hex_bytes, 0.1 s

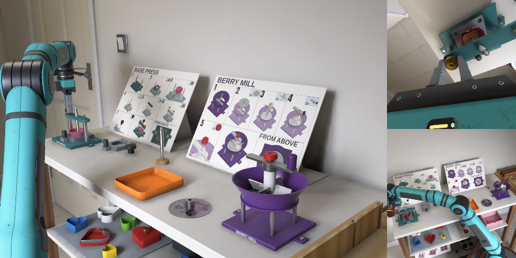R -504 324 1570, -1 100 0, 47 0 -88, 28. Camera 444, -1 26 97, 100 2 0

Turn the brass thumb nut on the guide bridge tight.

8008008007FC80DA47FFA
